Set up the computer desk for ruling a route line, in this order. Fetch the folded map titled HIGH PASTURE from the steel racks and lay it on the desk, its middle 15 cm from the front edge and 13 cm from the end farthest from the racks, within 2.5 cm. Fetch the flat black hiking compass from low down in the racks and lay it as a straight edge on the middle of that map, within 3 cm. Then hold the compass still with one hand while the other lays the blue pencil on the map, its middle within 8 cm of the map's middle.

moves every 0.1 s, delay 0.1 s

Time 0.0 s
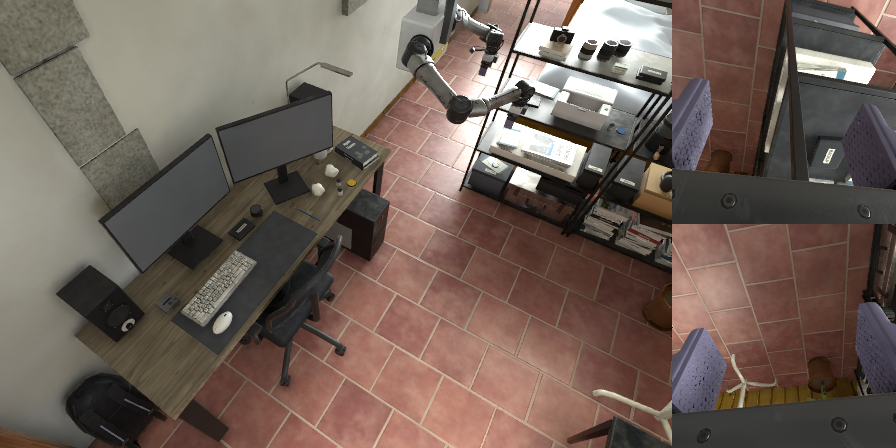C553 R717825651500600500552500585094e639789628 L711827767500600500552500585094e732812840

hold
R500502500 L500502500
R500507500e500507500 L500506500e500506500
R500513500e500513500 L500513500e500513500
R500519500e500518500 L500519500e500519500
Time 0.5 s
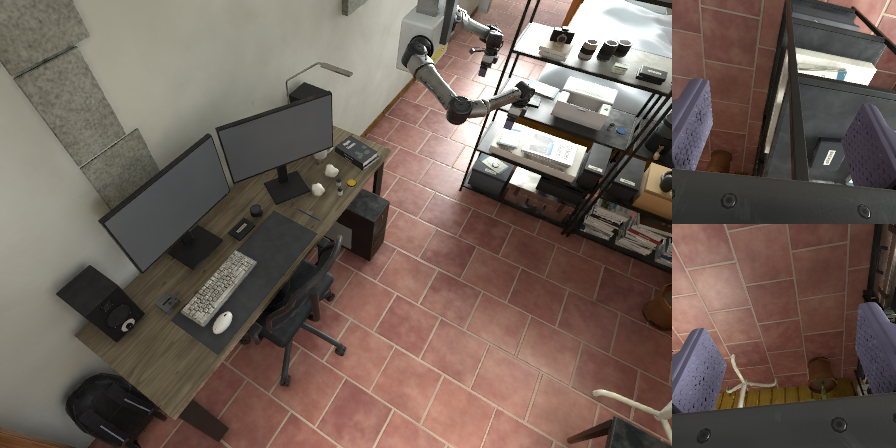C553 R717828651500600500553500585094e639792628 L711830767500600500552500585094e731815840

R500523500e500521500 L500523500e499521501
R500525500e500523500 L500525500e499522502
R500523501e500523500 L500524500e499522501
R500521501e500522500 L500521500e500521500
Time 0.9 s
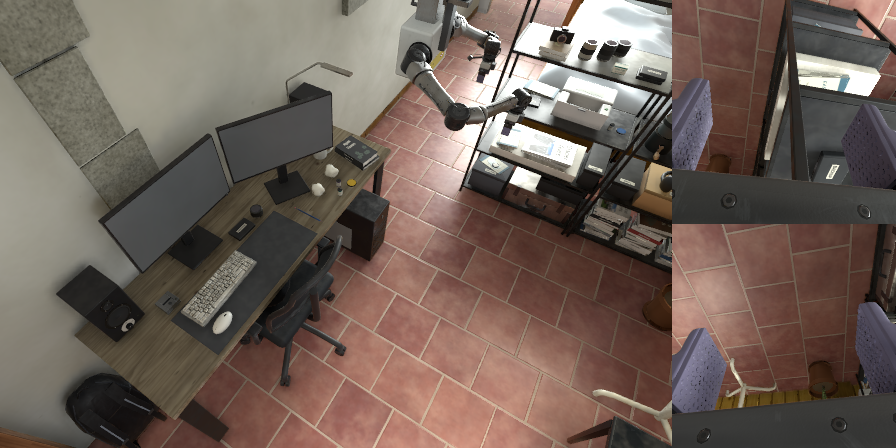C553 R717838651500600500553500585094e639801629 L711840767500600500552500585094e731824841

R500520500e500521500 L500520500e500521500
R500520499e500520500 L500520500e500521500
R500521500e500520500 L500521500e500521500
R500520500e500520500 L500521500e500521500
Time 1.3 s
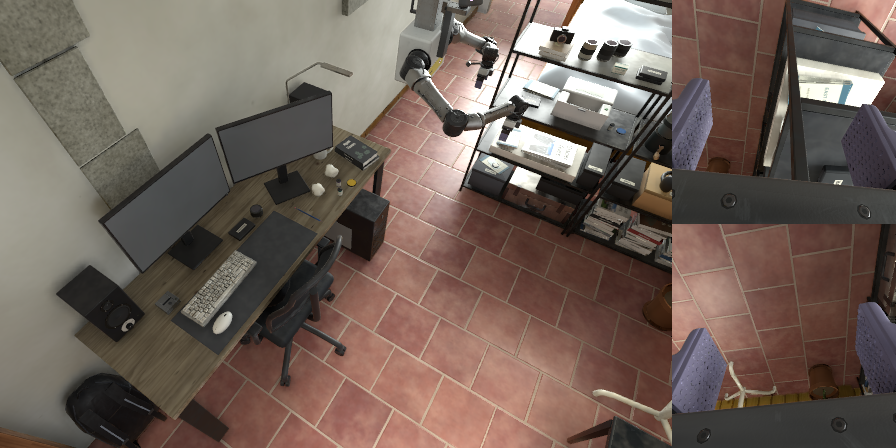C553 R717848651500600500553500585094e639810629 L711850767500600500552500585094e731833841

R500519500e500520500 L500520500e500520500
R500519500e500520500 L500519500e500520500
R500520500e500520500 L500519500e500520500
R500519500e500520500 L500519500e501520500
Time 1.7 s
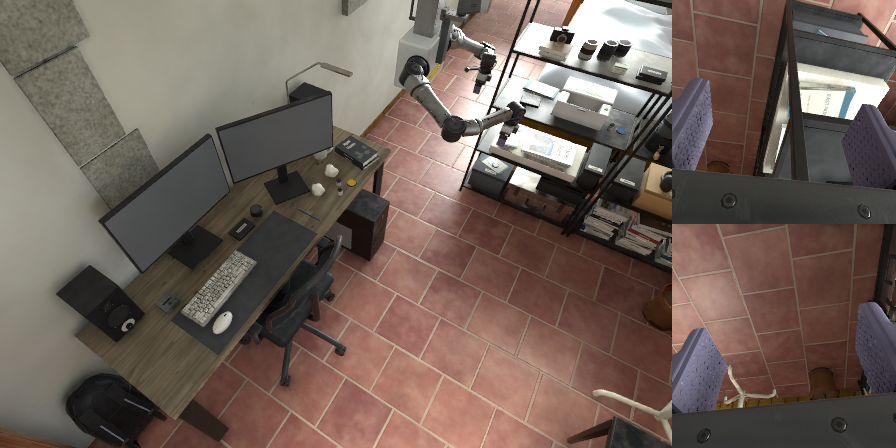C553 R717856651500600500553500585094e639819629 L711858767500600500552500585094e731842841

R500520500e500520500 L500520500e501520500
R500518500e500519500 L500518500e501520499
R500514500e500517499 L500514500e502518498
R500508500e500510500 L500508500e502511498
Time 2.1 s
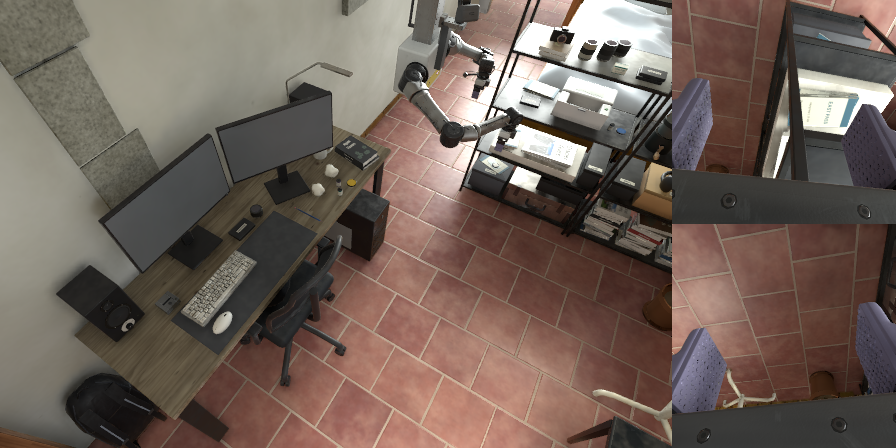C553 R717864651500600500552500585094e639827628 L711866768500600500552500585094e731851840

L500502500
hold
R500501500
hold
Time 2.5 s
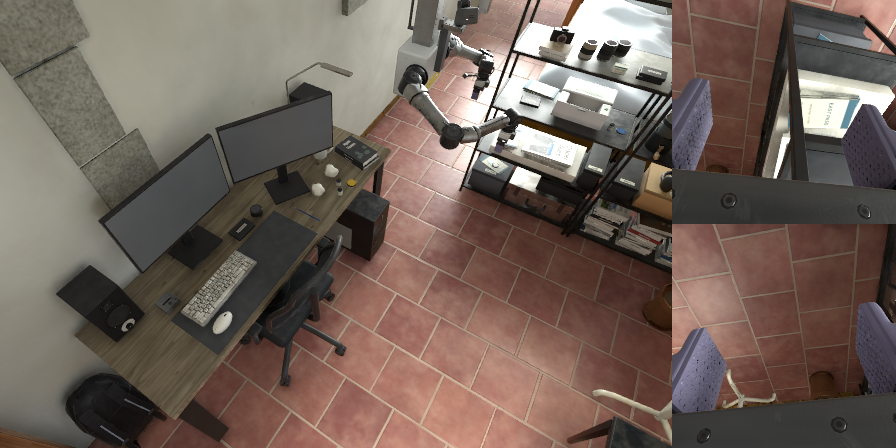C553 R717864651500600500552500585094e639828628 L711866767500600500552500585094e732851840

hold
B500501503
B500503510
B500506521
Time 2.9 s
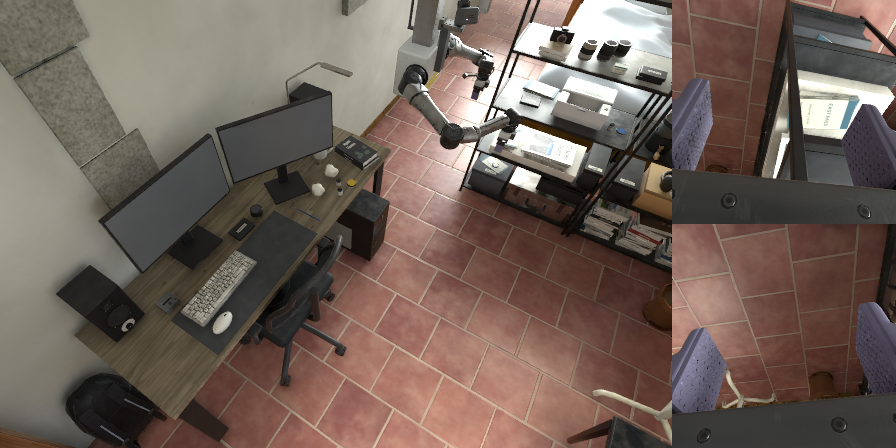C553 R718864652500600500551500586094e641828629 L711867769500600500551500586094e731852842

B500509533
B501512545
B502514554
B502517561
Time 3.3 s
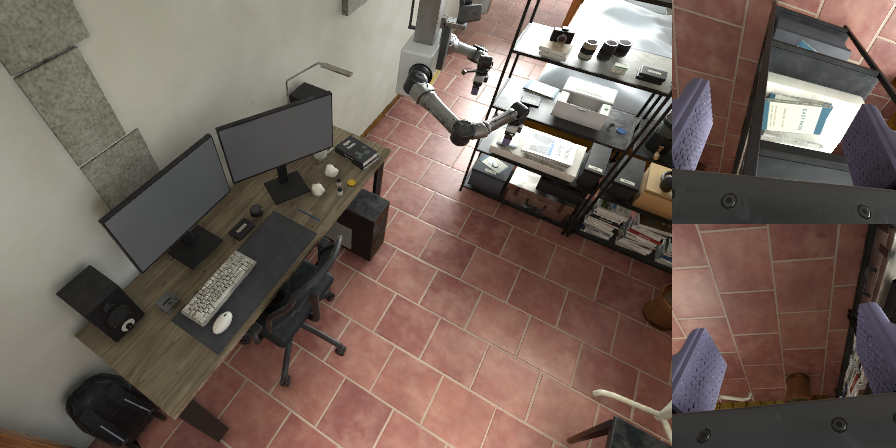C553 R735865670500600500540500592094e661828637 L713867785500600500540500592094e723851860

B502519568
B504520573
B506521576
B507521577
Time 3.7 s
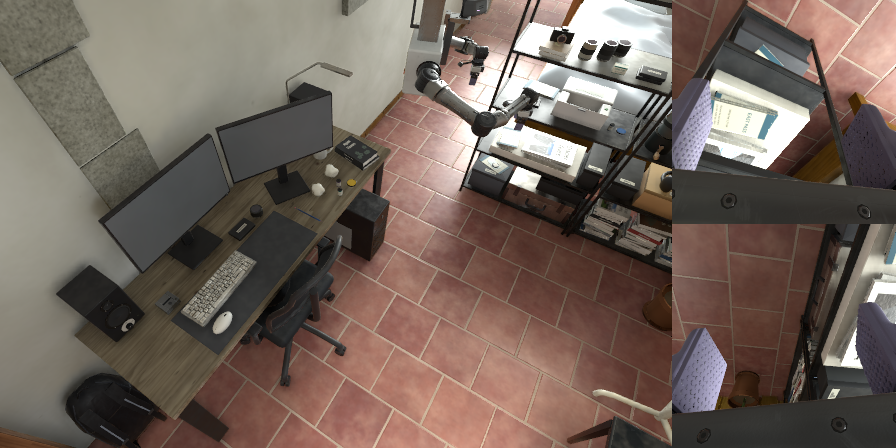C553 R758865706500600500519500598094e693828657 L711867813500600500519500598094e705851888

B508521577
B509520576
B510517572
B510515567
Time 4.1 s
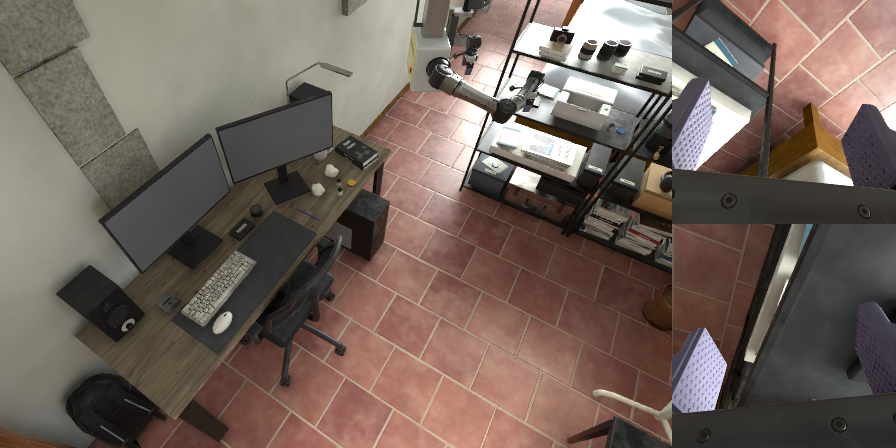C553 R775865746500600500496500600094e723828684 L706866840500600500496500600094e682851911

B509514559
B508511551
B507508541
B506506531
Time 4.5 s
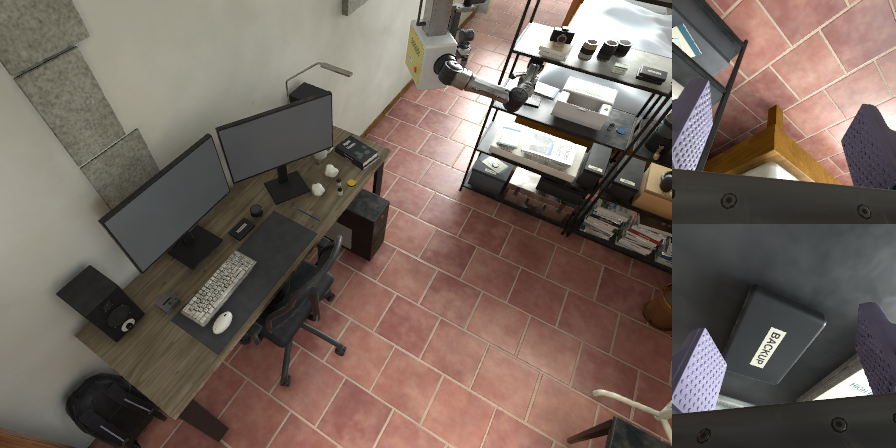C553 R782865776500600500480500598094e741828705 L699866857500600500480500598094e664851923

B504504520
B501502509
hold
hold
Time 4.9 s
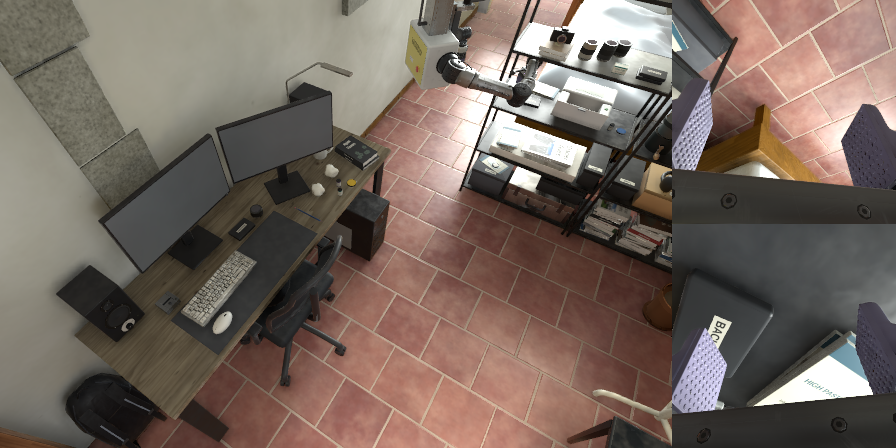C553 R783865782500600500477500597094e745828711 L697867860500600500477500597094e660852926

hold
hold
hold
hold
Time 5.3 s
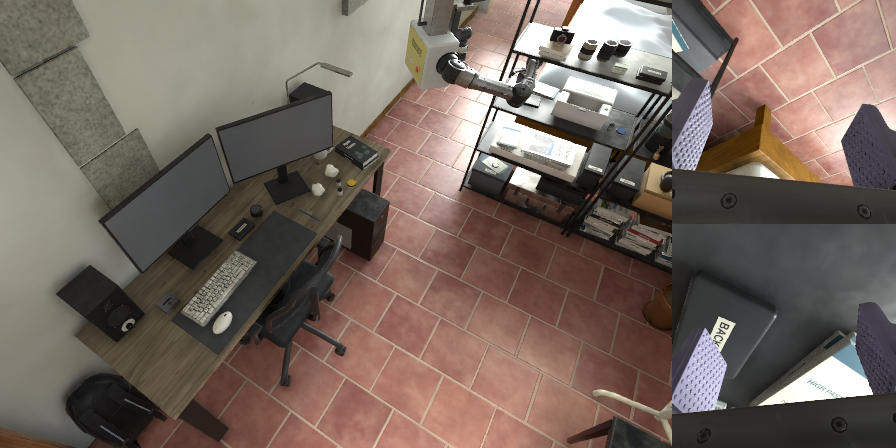C553 R784865782500600500477500597094e744828710 L697867860500600500477500597094e660852926

hold
hold
hold
R507499501502499497460 L508501502498496499500e500494503
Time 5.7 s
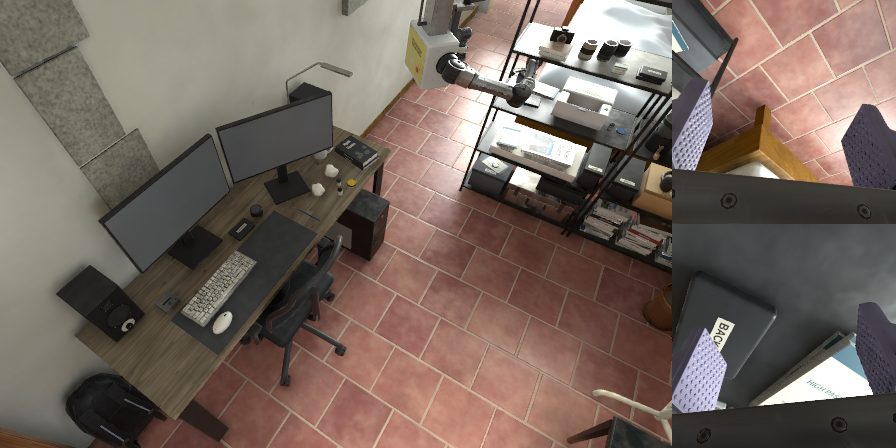C553 R784865782500600500477500597094e745828710 L697867860500600500477500597094e660852926

R516497502504499493460 L517502503496492499500e501487506
R530494500507500487460 L530503505494486498500e502480509
R543492497510503483460 L542505506491480496500e503478509
R552492493511506481460 L549506508490477495500e504488504
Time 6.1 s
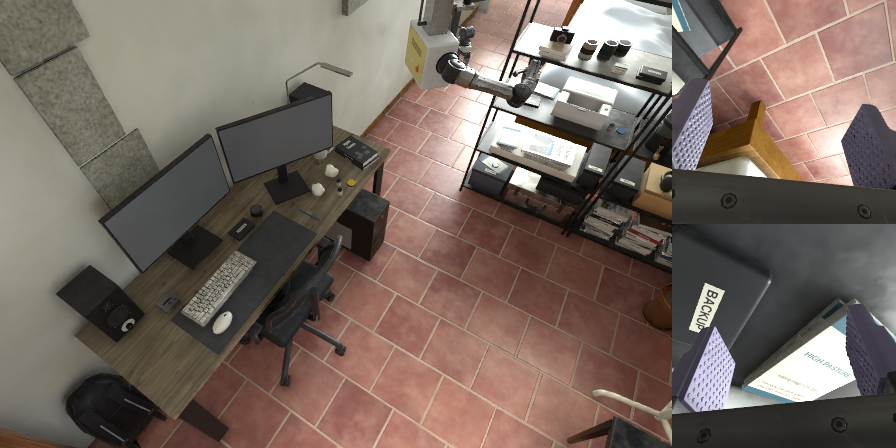C553 R796862781517598510477495597072e744828709 L709868862504600491458509590094e661844929

R555492492512509481460 L551506509489476496500
R553496497510509484460 L552505508489475496500
R549503506508507488460 L552505507489475495500
R543511517505504492460 L551504503488477492500
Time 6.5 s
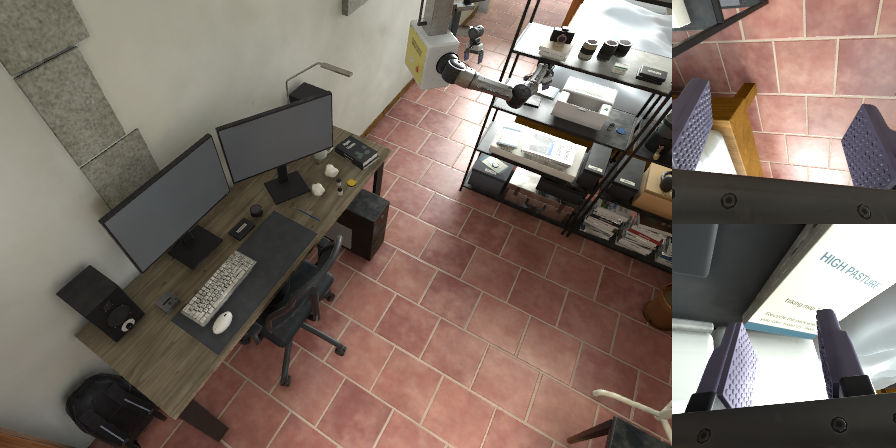C553 R818861780541589520487485598036e745829712 L732870865515597479429526566094e665846926

R536516524502502496464 L547502495488481490500e510520485
R525515522 L541498480488487485500
R516510514500500499500 L538493466488492480500
R508504505 L535490457488495477500
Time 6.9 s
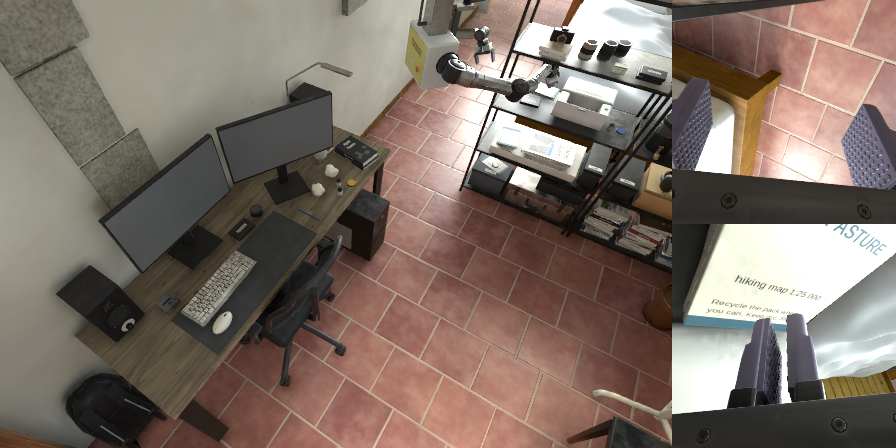C553 R830867789544587521487483598000e747830727 L751869858540586467426551544094e670855919

R502501501 L533489454488497475500
L532488453487497474500
R500501501 L531487454487497475500
L531487454488497475500
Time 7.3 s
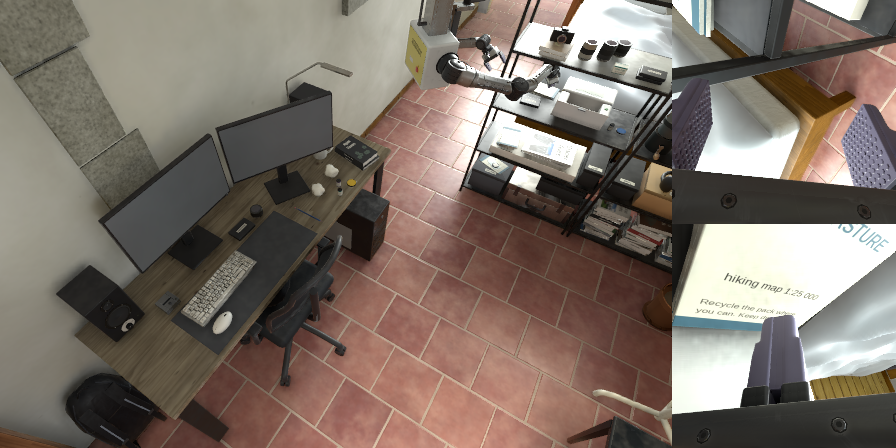C553 R831867789544587520487483598000e747830728 L765865838568558456449581528094e674867906

R500500500 L531487454488497475500
L531488455488497476500e509528452
L532490457490497478500e510523450
L533497463493498484500
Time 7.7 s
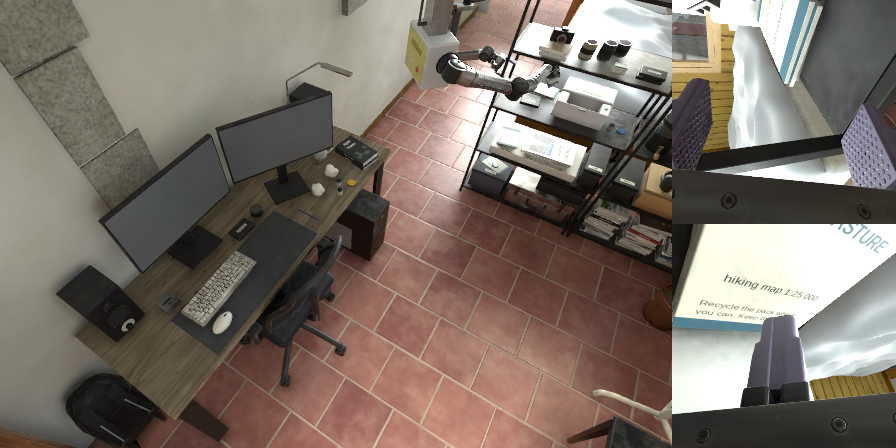C553 R831867789544587520487484598000e747830728 L778860819585524452479597512094e678878886

L532504471495499490500
L526507481
L518507489499499498500
L509504495
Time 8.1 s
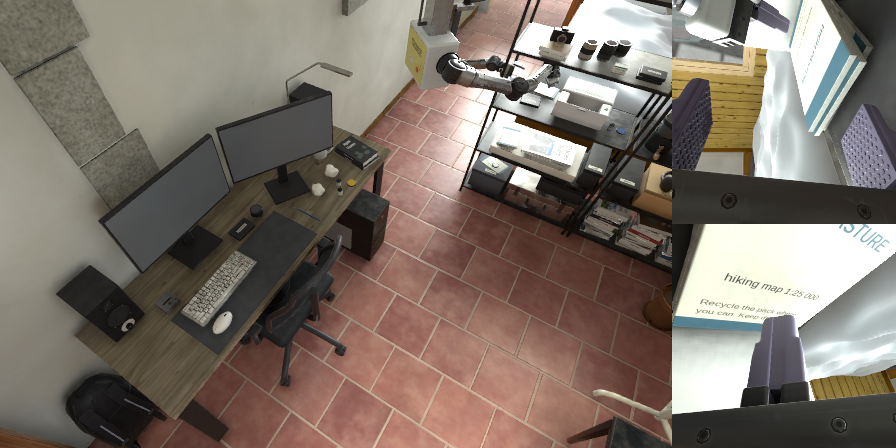C553 R831867789544587520487484598000e747830728 L790862810587514452488599507094e684880874

L502502498500500500500
hold
hold
R501501500 L502501499
R501504500 L504502497
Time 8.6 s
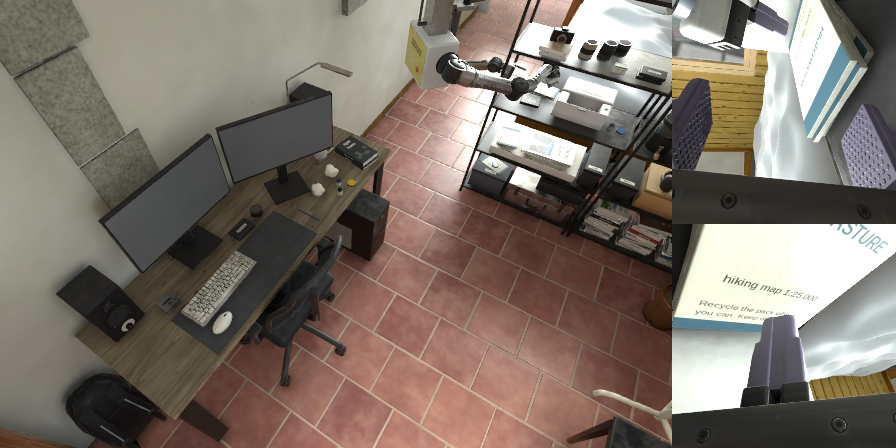C553 R831867789544587520487483598000e747830728 L790862809587514452488599507094e684880873

R500507500 L507504495
R500509500 L509506495
R500510500 L510507494
R500510500 L510506494
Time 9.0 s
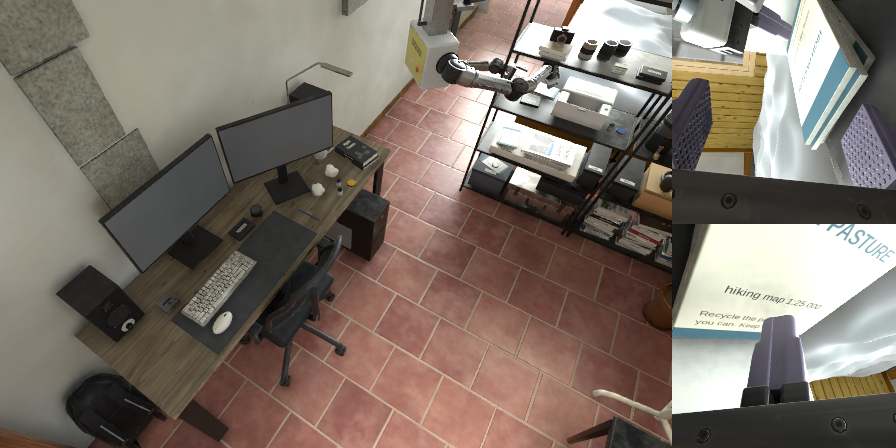C553 R831871789544587520487483598000e747832729 L794865807587514452488599507094e687879870

R500508500 L508505496
R500505500 L506503497
R500502500
hold
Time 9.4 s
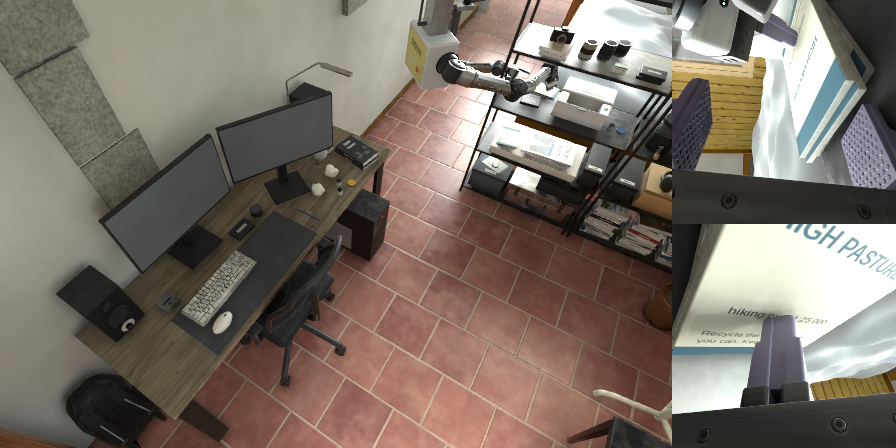C553 R831873789544587520487483598000e746833729 L797866805587514452488599507094e688878868

hold
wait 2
R498502501
R496502503
R493502505
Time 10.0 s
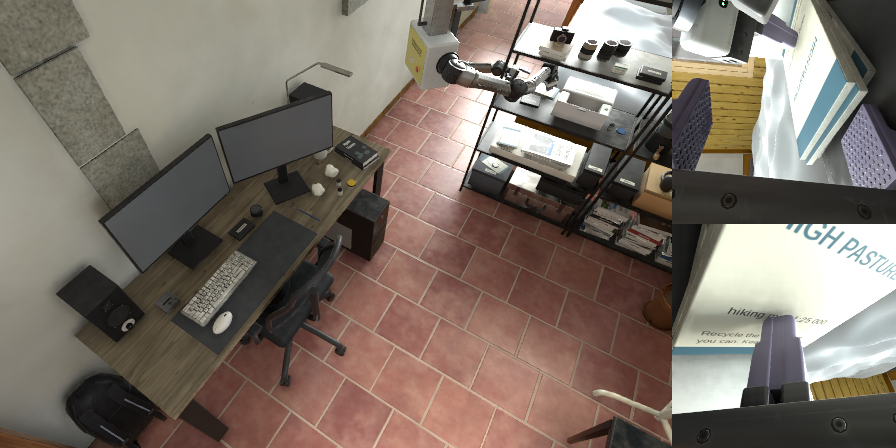C553 R831873789545587520487484598000e746833729 L797866805587514452488599507094e688878868

R490502508e499499496
R488502509
R487502510
R487502510
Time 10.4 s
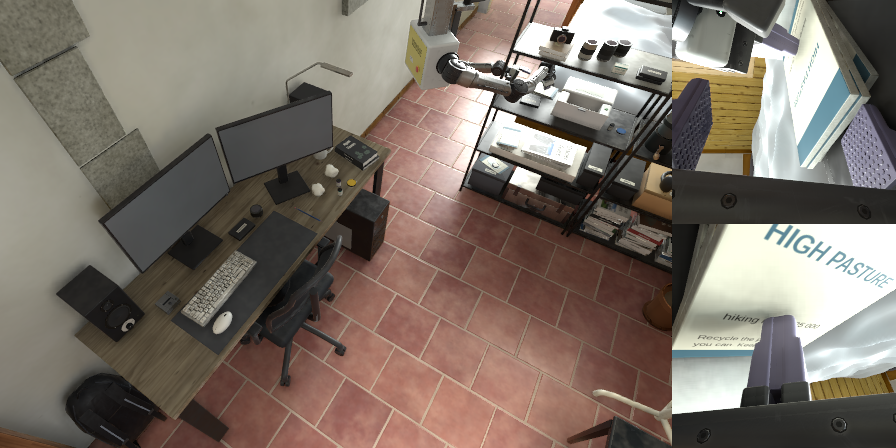C553 R827873793545587520487484598000e746833727 L797866805587514452488599507094e688878868

R487502510
R488502509
R489502508
R491502506
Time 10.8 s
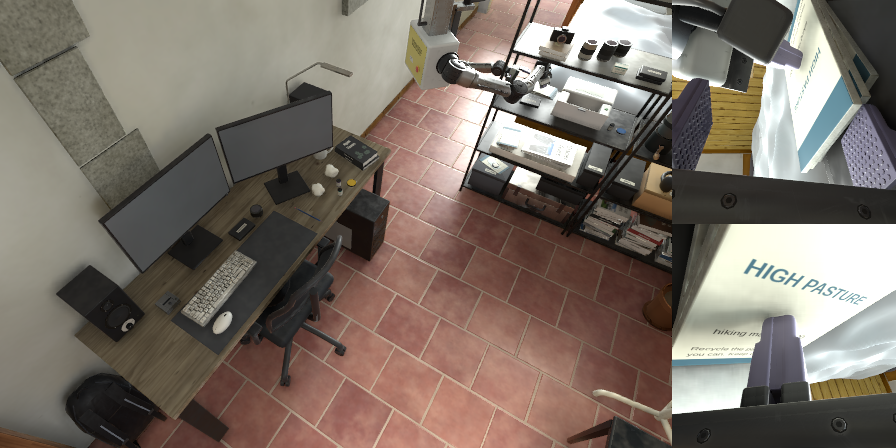C553 R822873796545587520487484598000e746834727 L797866805587514452488599507094e688878868

R494502504
R497502503
hold
hold
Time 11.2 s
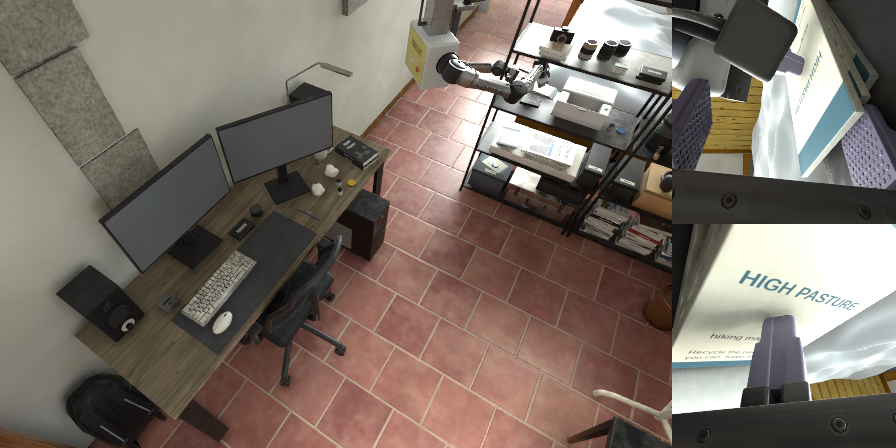C553 R821873797545587520487484598000e746834727 L797866805587514452488599507094e688878868

hold
R494502504503500504500
R490502507506500507500
R488502509506500507500
R488501509505500507500
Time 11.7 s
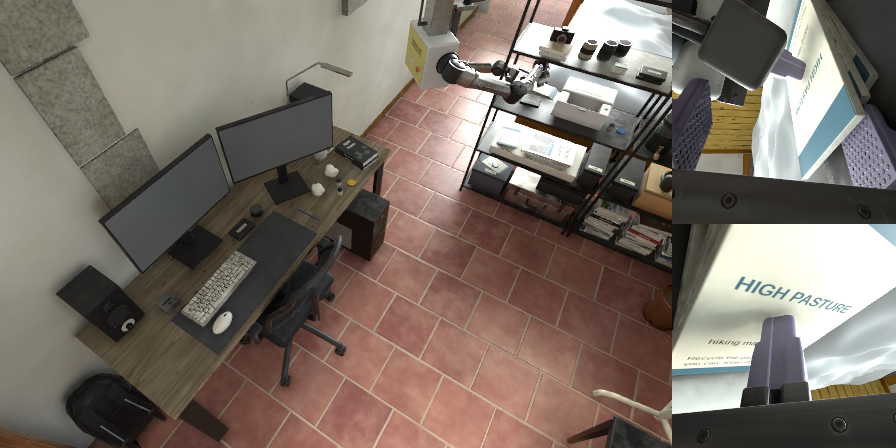C553 R818873799539589525489478597000e746835727 L797866805587514452488599507094e688878868

R492501506
R497501502502500502500
hold
R500501500
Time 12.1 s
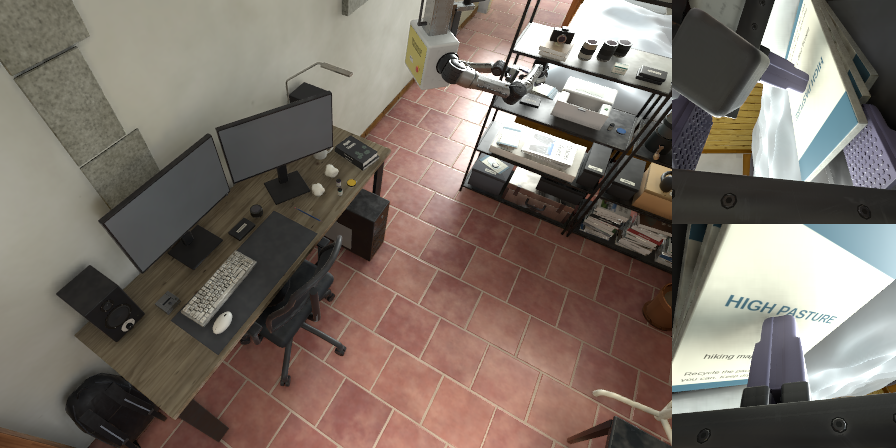C553 R816873801534589529490473596000e745836727 L797866805587514452488599507094e688878868

R500500500500500500540 L500501500500500500460
R497494498500500500540 L500501500500500500460
R493486494500500500540 L500501500500500500460
R488476486500501500540
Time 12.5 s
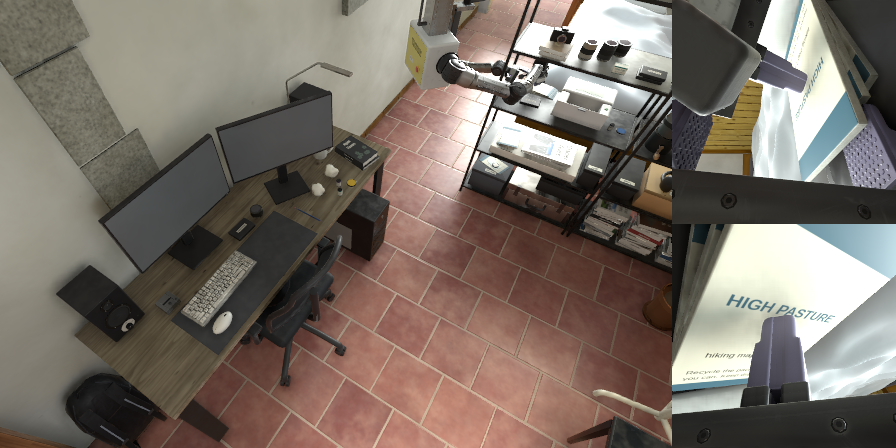C553 R814870800534590529490473596000e745835725 L797866806587514452488599507090e688878868

R483472479501502500540 L500500500500500500460
R478478470502504501540e494494460 L500499499500500500460
R475487463503507502540e489497453 L500499499500500500460
R472494457504508503540 L500500500500500500460
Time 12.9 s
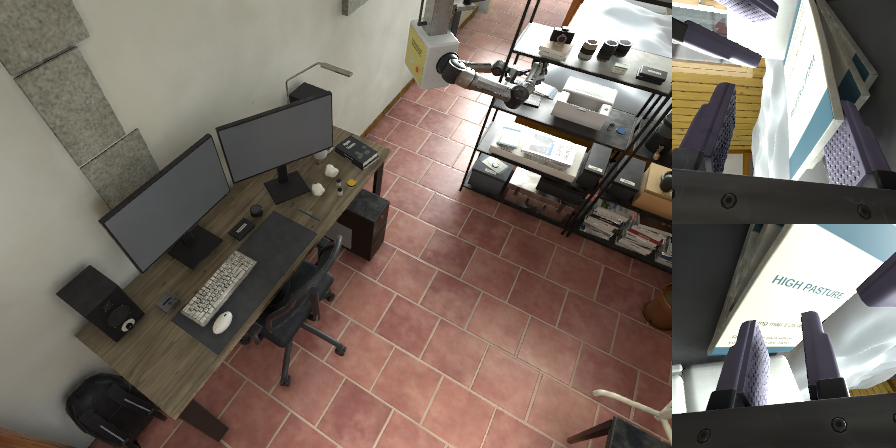C553 R805861788535589529496471595035e743833708 L797866805587514452488599507054e688878868

R471498455504509503540 L500501500500500500460
R471500455504510503500 L500500500500500500460
R471500455504510503500 L500500500500500500463
R471500455505510503500
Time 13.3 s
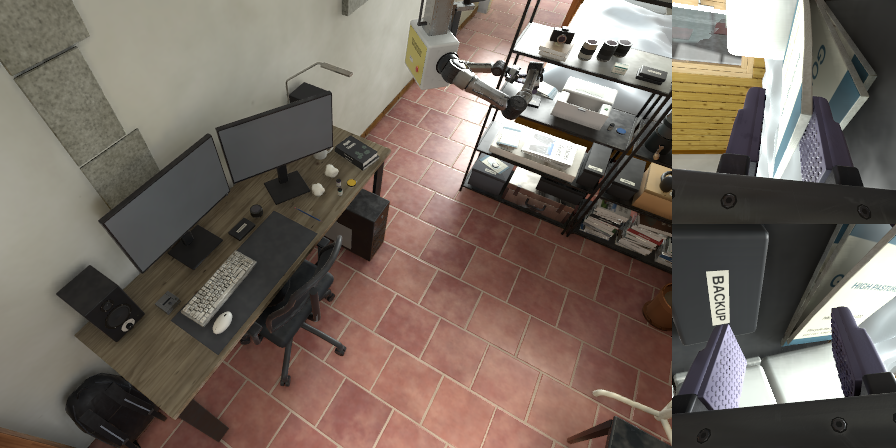C553 R792860769536589529511465593071e733834687 L797866805587514452488599507018e688878868

R471500454505510503500
R472500454504510503500
R472500455504510504500
R475502458505511504500e464484461 L500498500
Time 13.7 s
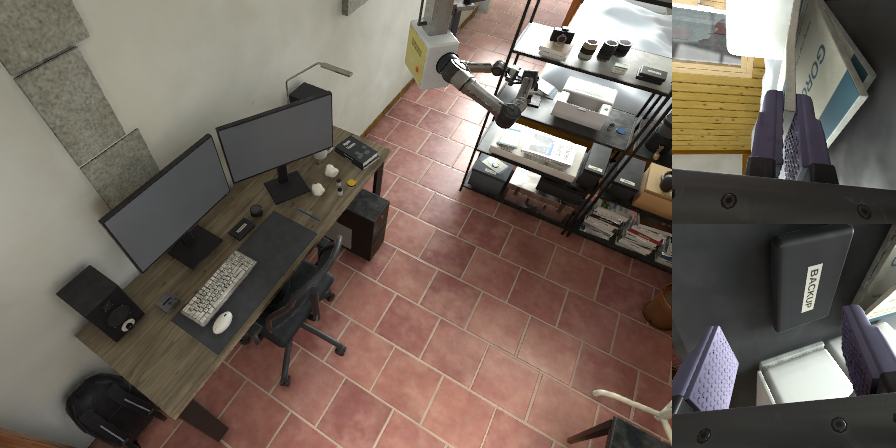C553 R779860749537588530526459587075e718831668 L797867805587514452487599507007e688878868

R480505461507512505500e466482467 L500497500
R489510467509515508500 L500493500499500499500
R497515473511517510500 L498490501
R503519478512519512500 L490487502499501499500
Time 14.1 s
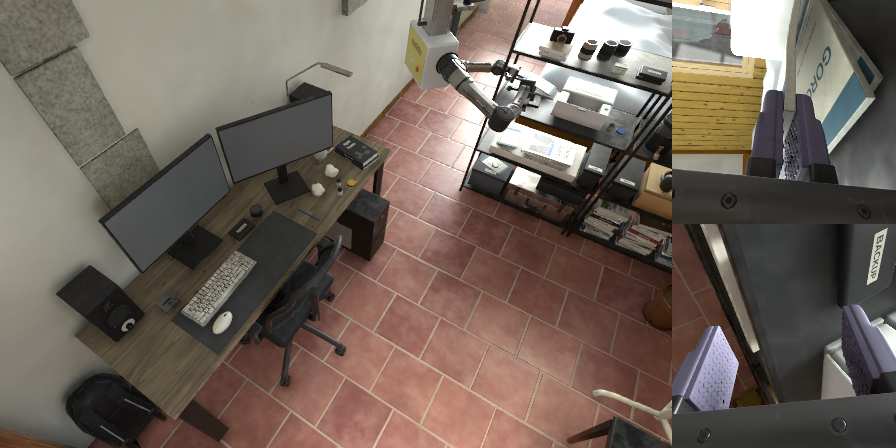C553 R773864735534588534549453573075e705825657 L796864805587514452488599506006e689877869

R505520480513520513500 L479488504500502499500e490503516
R505521480513521512500 L464491506500504499500
R505522479513521512500 L453494508500506499500
R505521479513520513500 L448496509500507499500
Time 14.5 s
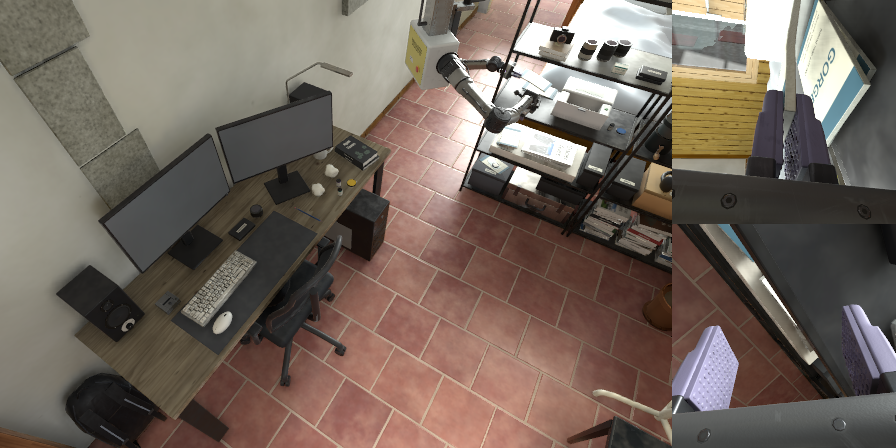C553 R776873726530586542577453543075e700825654 L782860808584513448489599507006e681880878

R506521480513520513500 L446496508499507500500
R507521480513521512500 L446496508499507500500e467503532
R507521480513521512500 L447496510500507500500
R505522481513520512500 L449499514500508500500
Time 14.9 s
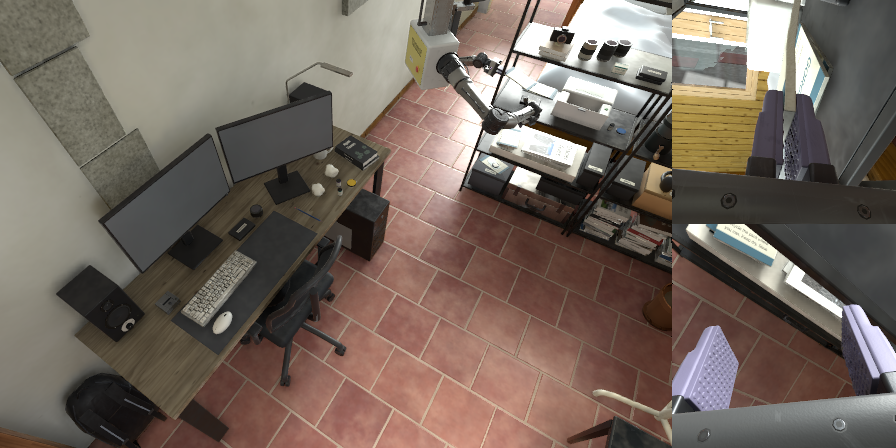C553 R778883717528582550593464508075e697826652 L759858812578513439490599508006e666882892

R503524485513519511500 L452502518500509499500
R499529493512516508500 L457507525500510499500
R494535501512513505500 L461512531500511500500
R490540509512510503500 L465515535500512500500
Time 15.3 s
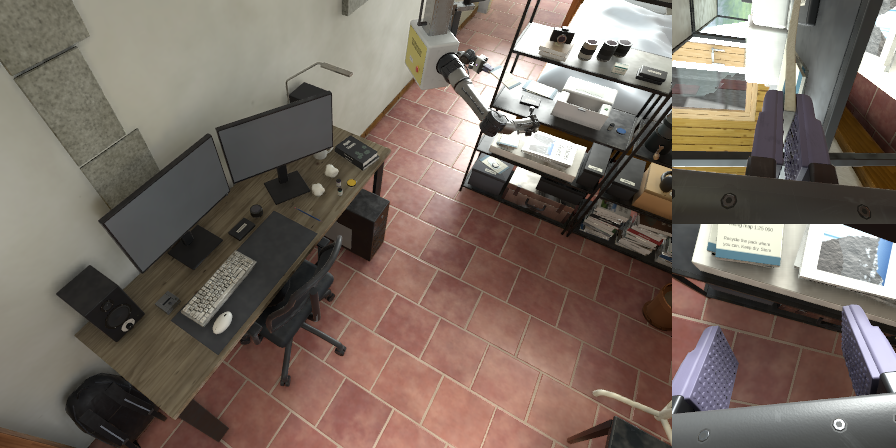C553 R778895713531575558595478478075e696830653 L739861822569512428491599509006e652872913

R487542514512508501500 L468515536500512500500
R488537513510506500500 L475512532499509500500
R491530511508505499500 L482510527499506500500
R492525508507505499500 L484509522500505500500e504446522
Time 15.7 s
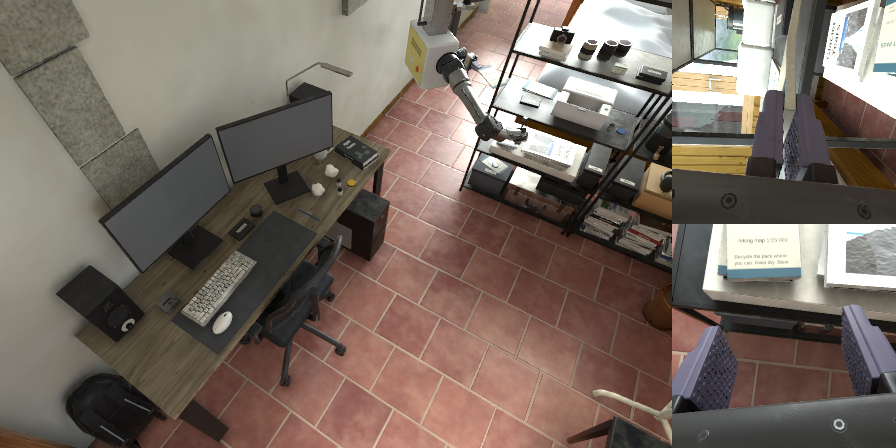C553 R773911719537565566592483466075e693841655 L728866836558512419493599509006e649843933

R491527509507505500500 L485508520500505500500e500460514
R488536513510506501500 L485507517500505500500e498471509
R486544516512507500500 L488505514500504500500e498480506
R484547517513508500500 L494503508e499490503
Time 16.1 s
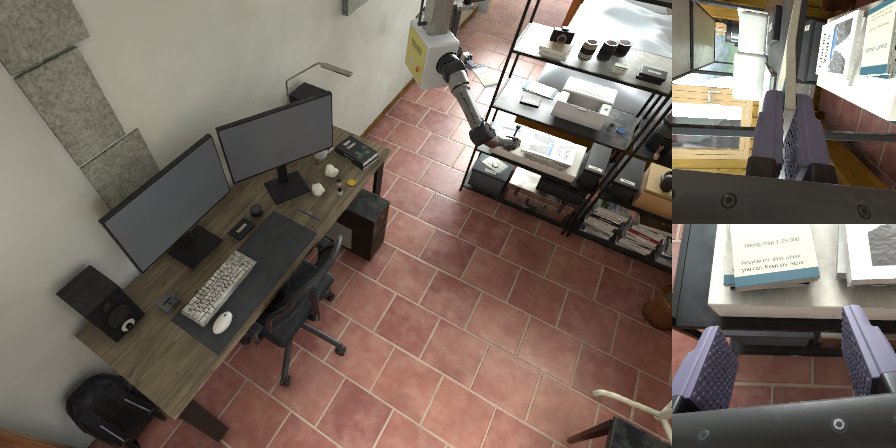C553 R768927724543555571589489455075e687857661 L721869843552512416493599510007e649829938

R484546515512508500500 L499501503500501500500e500497501
R485544514512508500500
R487539513510507500500
R490529510508506500500 L500500500
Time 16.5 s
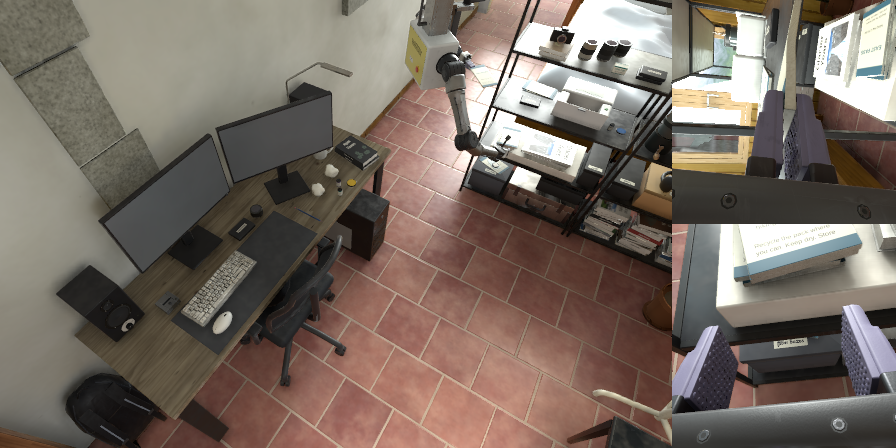C553 R762946730551542575583498444075e675878675 L721869844551512415493599510007e649828938

R495518506505504500500
R499507502
R501501499
hold
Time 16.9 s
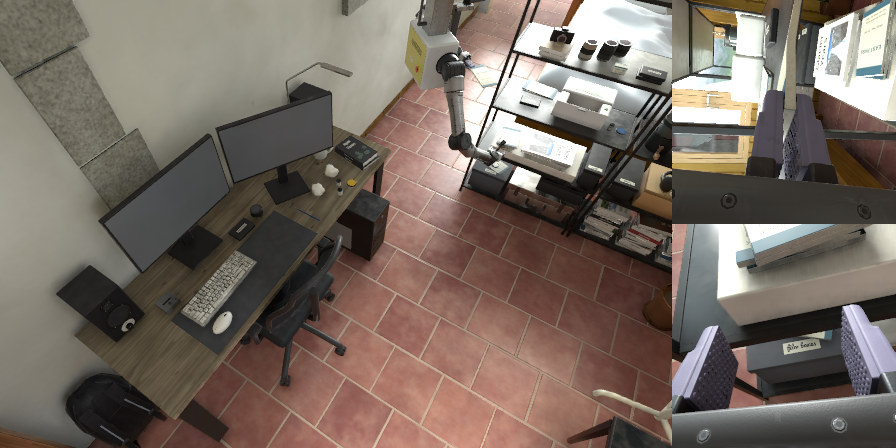C553 R760950732554539575581500441075e673882680 L721870844551512415493599510007e649828938

hold
hold
R500503501 L500503500
R500508500e498510503 L500508500e500509500
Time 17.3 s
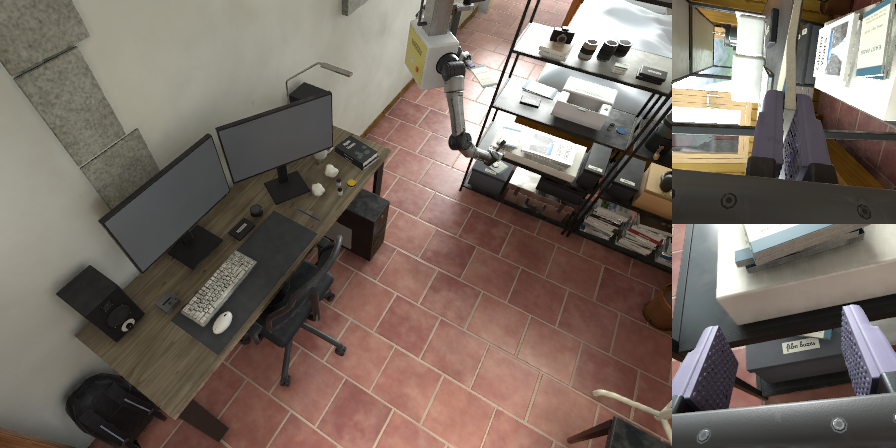C553 R760951732554539575581500441075e673883681 L721870844551512415493599510007e649829938

R500514500e498517501 L500514500e499515500
R499519500e499520499 L499518500e499519500
R500522500e500521501 L500521500e500521500
R501526500e501523504 L501526500e501524499
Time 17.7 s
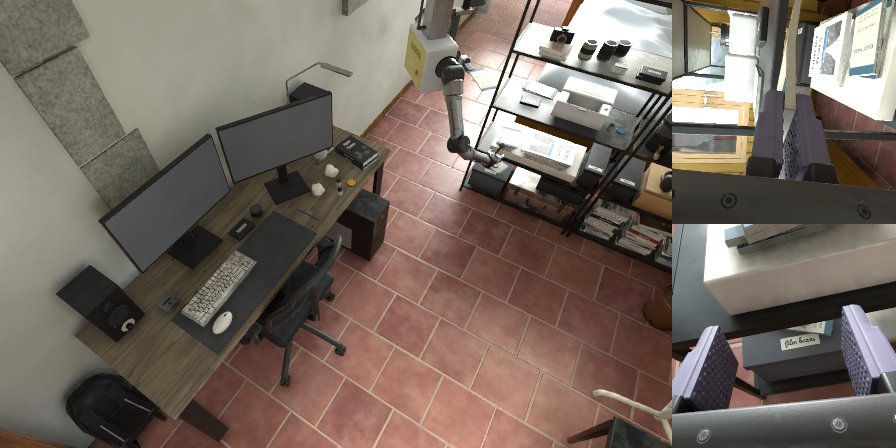C553 R760959732554539575581500441075e673891682 L721878844551512415493599510007e649837938

R501525500e501523504 L501525500e501523499
R500522500e500521501 L500522500e500521500
R499520500e500520500 L499520500e499520500
R500518500e500519499 L499518500e499519500
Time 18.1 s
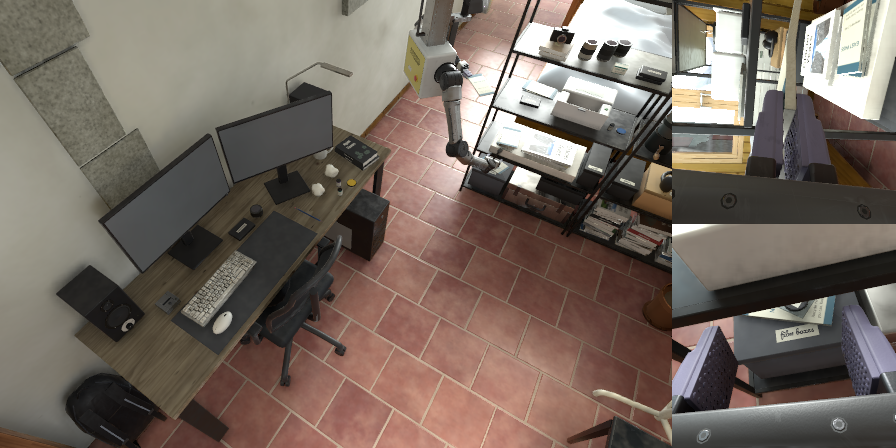C553 R760969732554539575581500441075e673900683 L721888844551512415493599510007e649846938

R500519500e500520500 L500519500e500520500
R500519500e500520499 L501519500e500520500
R500521500e500520500 L500520500e500521500
R500520500e500520500 L500519500e500520500
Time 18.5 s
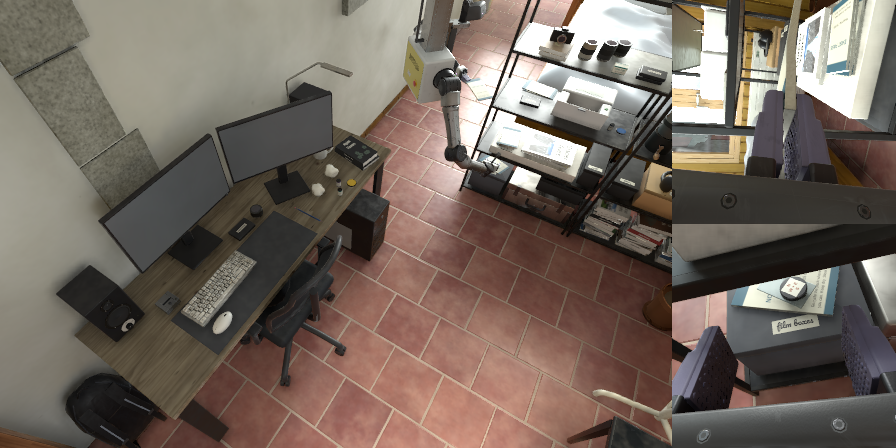C553 R760978732554539575581500441075e673909683 L721897844551512415493599510007e649855938

R500520501e500520500 L500520500e500520500
R500519500e500520499 L500519500e500520500
R500520500e500520499 L500520500e500520500
R500520500e500520500 L500520500e500520500
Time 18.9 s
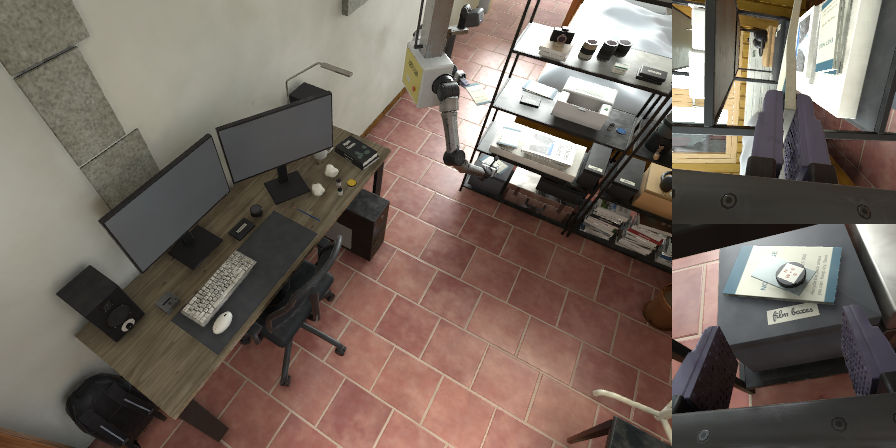C553 R760987732554539575581500441075e673918682 L721906844551512415493599510007e649864938

R500520500e500520500 L500520500e500520500
R500520500e500520500 L500520500e500521500
R500520500e500520500 L500520500e500521500
R500519500e500520499 L500519500e500520500
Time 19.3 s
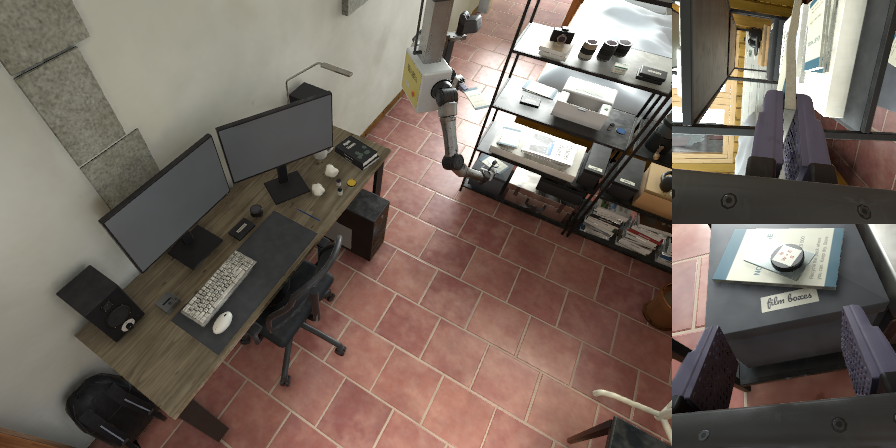C553 R760995732554539575581500441075e673927682 L721915844551512415493599510007e649873938

R500520500e500520500 L500519500e500520500
R500519500e500520500 L500519500e500520500
R500516500e499518497 L500516500e499518501
R500511500e499514495 L500511500e499514501
